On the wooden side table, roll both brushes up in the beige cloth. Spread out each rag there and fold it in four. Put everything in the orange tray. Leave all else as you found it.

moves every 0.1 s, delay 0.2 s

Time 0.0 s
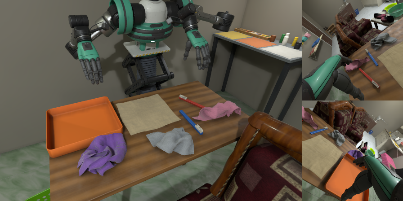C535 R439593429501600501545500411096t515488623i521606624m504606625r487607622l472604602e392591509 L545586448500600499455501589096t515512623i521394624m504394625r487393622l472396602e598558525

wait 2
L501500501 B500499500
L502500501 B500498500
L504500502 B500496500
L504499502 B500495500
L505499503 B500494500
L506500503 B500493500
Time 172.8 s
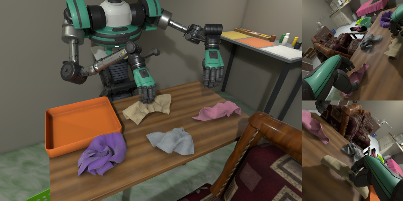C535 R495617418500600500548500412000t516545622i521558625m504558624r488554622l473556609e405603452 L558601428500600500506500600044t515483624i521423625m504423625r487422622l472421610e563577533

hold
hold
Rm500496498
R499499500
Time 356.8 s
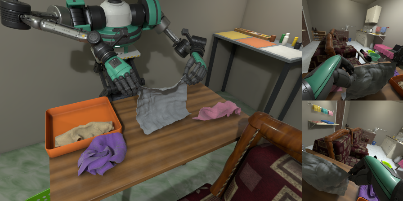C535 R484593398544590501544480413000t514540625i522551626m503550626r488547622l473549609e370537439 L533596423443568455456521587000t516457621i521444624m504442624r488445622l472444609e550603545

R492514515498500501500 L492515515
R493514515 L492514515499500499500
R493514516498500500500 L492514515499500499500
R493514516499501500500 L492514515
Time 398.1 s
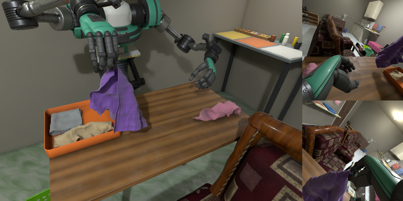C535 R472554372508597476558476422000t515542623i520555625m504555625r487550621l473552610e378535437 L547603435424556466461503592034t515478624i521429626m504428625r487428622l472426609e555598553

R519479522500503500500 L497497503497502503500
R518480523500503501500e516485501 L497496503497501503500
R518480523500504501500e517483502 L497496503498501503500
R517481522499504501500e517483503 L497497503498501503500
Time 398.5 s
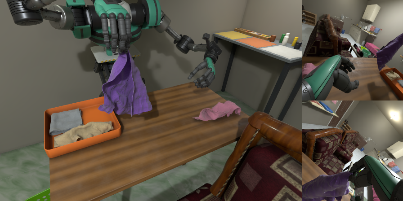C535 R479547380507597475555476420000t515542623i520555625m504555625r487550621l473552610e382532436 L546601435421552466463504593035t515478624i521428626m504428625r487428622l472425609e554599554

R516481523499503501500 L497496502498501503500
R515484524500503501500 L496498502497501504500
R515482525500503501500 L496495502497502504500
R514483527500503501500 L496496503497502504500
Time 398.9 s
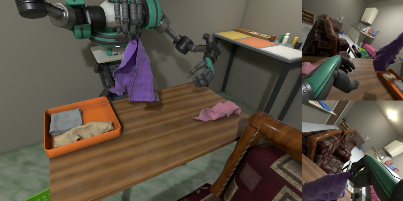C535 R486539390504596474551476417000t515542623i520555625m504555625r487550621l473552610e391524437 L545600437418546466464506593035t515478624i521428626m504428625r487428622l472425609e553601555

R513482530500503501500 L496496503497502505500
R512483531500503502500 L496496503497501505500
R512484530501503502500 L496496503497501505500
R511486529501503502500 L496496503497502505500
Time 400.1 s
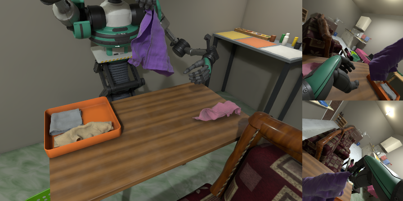C535 R496526415497597475544479413000t515542623i520555625m504555625r487550621l473552610e405512444 L541596439411531467468509594035t515478624i521428626m504428625r487428622l472425609e548605555

hold
hold
hold
hold
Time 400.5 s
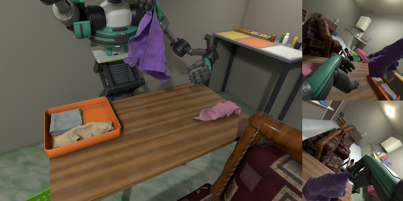C535 R496526415497597475544479413000t515542623i520555625m504555625r487550621l473552610e405512444 L541596439411531467468509594035t515478624i521428626m504428625r487428622l472425609e548605555

hold
hold
hold
hold
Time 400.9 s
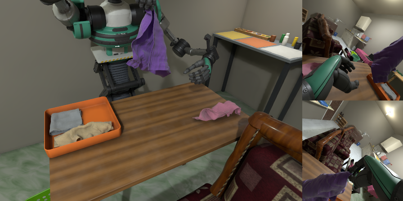C535 R496526415497597475544479413000t515542623i520555625m504555625r487550621l473552610e405512444 L541596439411531467468509594035t515478624i521428626m504428625r487428622l472425609e548605555

hold
hold
hold
hold
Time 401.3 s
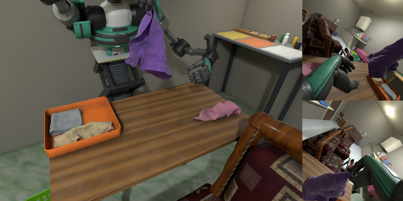C535 R496526415497597476544479413000t515542623i520555625m504555625r487550621l473552610e405512444 L541596439411531467468509594035t515478624i521428626m504428625r487428622l472425609e548605555

hold
hold
hold
hold
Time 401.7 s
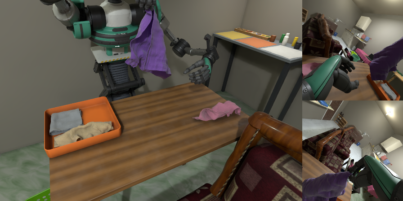C535 R496526415497597475544479413000t515542623i520555625m504555625r487550621l473552610e405512444 L541596439411531467468509594035t515478624i521428626m504428625r487428622l472425609e548605555

hold
hold
hold
hold
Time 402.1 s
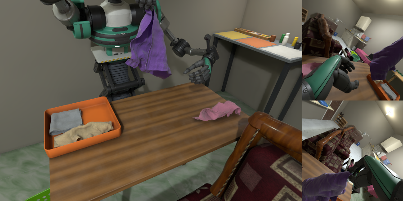C535 R496526415497597475544479413000t515542623i520555625m504555625r487550621l473552610e405512444 L541596439411531467468509594035t515478624i521428626m504428625r487428622l472425609e548605555

hold
hold
hold
hold
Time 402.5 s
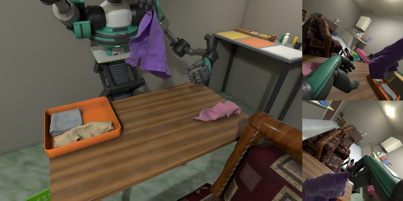C535 R496526415497597475544479413000t515542623i520555625m504555625r487550621l473552610e405512444 L541596439411531467468509594035t515478624i521428626m504428625r487428622l472425609e548605555

hold
hold
hold
hold
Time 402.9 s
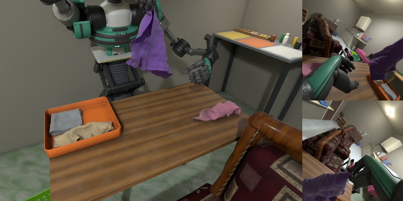C535 R496526415497597475544479413000t515542623i520555625m504555625r487550621l473552610e405512444 L541596439411531467468509594035t515478624i521428626m504428625r487428622l472425609e548605555

hold
hold
hold
hold
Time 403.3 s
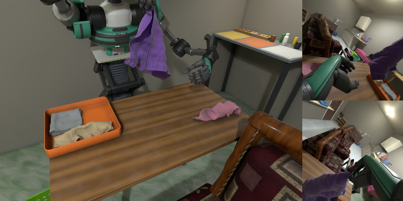C535 R496526415497597475544479413000t515542623i520555625m504555625r487550621l473552610e405512444 L541596439411531467468509594035t515478624i521428626m504428625r487428622l472425609e548605555

hold
hold
hold
hold
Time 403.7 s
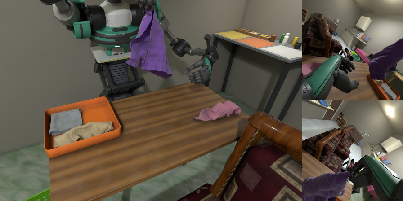C535 R496526415497597475544479413000t515542623i520555625m504555625r487550621l473552610e405512444 L541596439411531467468509594035t515478624i521428626m504428625r487428622l472425609e548605555

hold
hold
hold
hold
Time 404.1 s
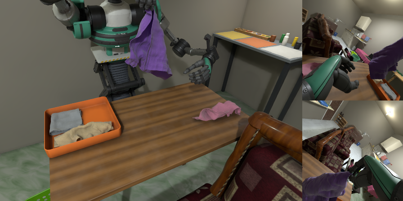C535 R496526415497597475544479413000t515542623i520555625m504555625r487550621l473552610e405512444 L541596439411531467468509594035t515478624i521428626m504428625r487428622l472425609e548605555

hold
hold
hold
hold
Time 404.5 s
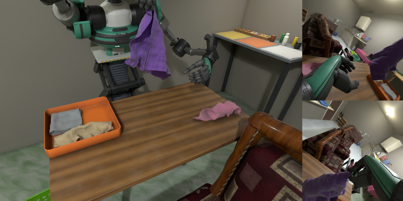C535 R496526415497597475544479413000t515542623i520555625m504555625r487550621l473552610e405512444 L541596439411531467468509594035t515478624i521428626m504428625r487428622l472425609e548605555

hold
hold
hold
hold
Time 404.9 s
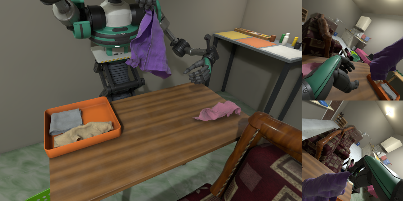C535 R496526415497597475544479413000t515542623i520555625m504555625r487550621l473552610e405512444 L541596439411531467468509594035t515478624i521428626m504428625r487428622l472425609e548605555

hold
hold
hold
hold
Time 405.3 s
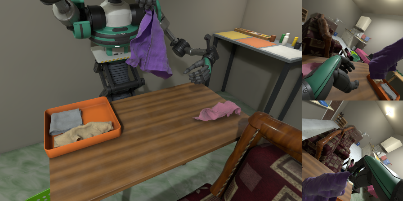C535 R496526415497597475544479413000t515542623i520555625m504555625r487550621l473552610e405512444 L541596439411531467468509594035t515478624i521428626m504428625r487428622l472425609e548605555

hold
hold
hold
hold
R499500501500496500500 L499499500500501501500
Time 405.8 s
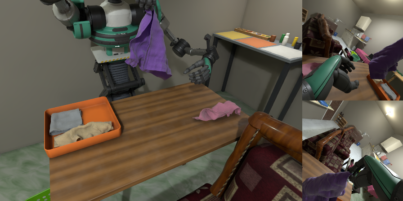C535 R496526415497597475544479413000t515542623i520555625m504555625r487550621l473552610e405512444 L541596439411531467468509594035t515478624i521428626m504428625r487428622l472425609e548605555

R498501502500493500500 L497498499500503502500
R497502502500490500500 L495497498500504502500
R496502502500489500500 L495496498500505502500
R497501503500488500500 L495497498500506503500
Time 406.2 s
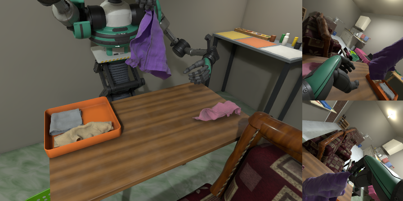C535 R495526416499597475551479417000t515542623i520555625m504555625r487550621l473552610e402513442 L540596438409529470471509595035t515478624i521428626m504428625r487428622l472425609e548605553

R497501504500487500500 L495497498499506503500
R496502504500486500500 L494497497499506504500
R496502504500485500500 L494496497500506504500
R496502503500485500500 L494496497500507504500
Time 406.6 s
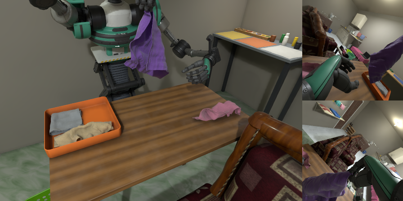C535 R494527417504597475565479427000t515542623i520555625m504555625r487550621l473552610e397517440 L538594438406525477478508597035t515478624i521428626m504428625r487428622l472425609e548605549

R496502504500484500500e485508497 L494496497500507504500
R496502504500483500500 L494496496500507504500
R496502505500482500500 L493495496500507504500
R495503504501482500500 L492496496501508504500
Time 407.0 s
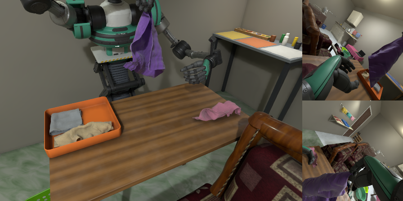C535 R493528418509597476580479444000t515542623i520555625m504555625r487550621l473552610e391520439 L535593437403519486488507599035t515478624i521428626m504428625r487428622l472425609e548605543

R495503504501482500500 L492496496501508504500i500501500l500501500
R496503504500481500500 L493496496501508504500
R496503505500481500500 L493496496501508504500
R496503504500481500500 L492495496501509505500
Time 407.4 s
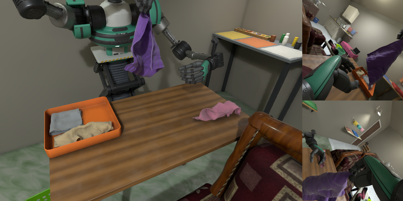C535 R491529420515597480592479466000t515542623i520555625m504555625r487550621l473552610e386526437 L532591435401514498498505600035t515478624i521429626m504428625r487428622l472426609e547603537

R495502504500481500500 L492495496501509505500t500499500
R495503504500480500500 L491495496501508505500
R495503504500480501500t501508497e498508498 L492495496501508504500t501500500r500501500
R496503505500480501500 L492496496501508504500m500501500
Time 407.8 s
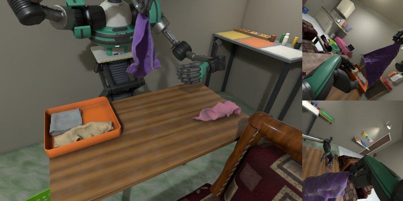C535 R490530422520597484597479492000t515542623i520555625m504555625r487550621l473552610e384531436 L528589434401507510510504599034t515478624i521429626m504428625r487428622l472426609e546602530

R496502505500481500500 L492495496501508504500
R496504505501481500500 L491496496502508504500
R496503504501481500500 L492495496502508504500t500499500
R496503504500481501500 L492495496502508504500
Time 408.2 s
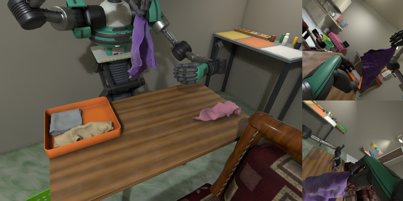C535 R488531424523597490596479519000t515542623i520555625m504555625r487550621l473552610e385535435 L525587433402501521521503598034t515478624i521429626m504429625r487429622l472426609e544599523

R497503504500482501500 L492495497502508504500t499500500
R497502504500482500500 L492496497502508504500t499500500
R496502504500483500500 L492496497502507504500
R496502504500484500500 L492496496502507503500
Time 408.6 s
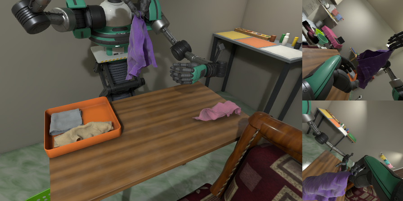C535 R487532426525597496588479543000t515542623i520555625m504555625r487550621l473552610e389538433 L522585432405494532532502595034t515478624i521429626m504429625r487429622l472426609e542596516

R497502503500484501500e511500499 L493496497502507503500
R498502503500485501500 L494496497502506503500
R498502503500486501500 L494497497502506503500i500501500l500501500
R497502504500487500500 L494497497502506503500t500499500
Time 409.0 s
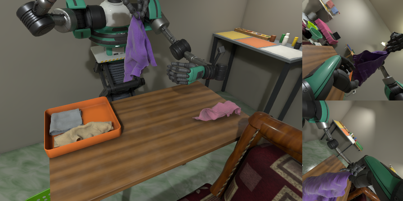C535 R486533427525597501578479559000t515542623i520555625m504555625r487550621l473552610e392539433 L519584431409490540540501592034t515478624i521429626m504429625r487429622l472426609e540593512

R497501503500487500500 L494496497501505502500
R497502502500489500500 L494497498501504502500
R498501503500490501500 L495497499501504502500
R499501503500491501500 L496498499502504502500
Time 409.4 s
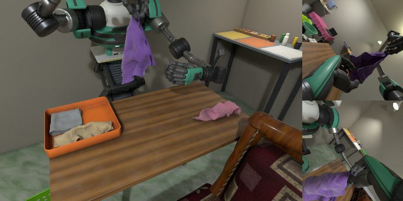C535 R485534429525597506565479573000t515542623i520555625m504555625r487550621l473552610e396539432 L517582430413486546547501588032t515477624i521430626m504429625r487429622l472427609e538590507

R499500502500492500500 L497498499501503501500
L498499499501502500500
R499500501
hold
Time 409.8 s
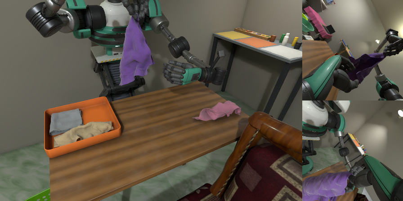C535 R484535429524597509556479580000t515542623i520555625m504555625r487550621l473552610e400539432 L516582430415482550551500586032t515477624i521430626m504429625r487429622l472427609e536587503

hold
hold
hold
hold
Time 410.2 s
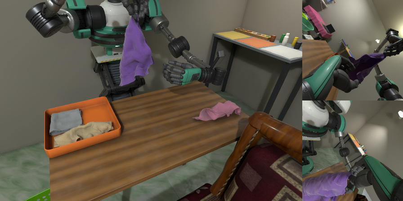C535 R484535430524597509556479580000t515542623i520555625m504555625r487550621l473552610e400540432 L515581430415483551551499586032t515477624i521430626m504429625r487429622l472427609e536587503

hold
hold
hold
hold
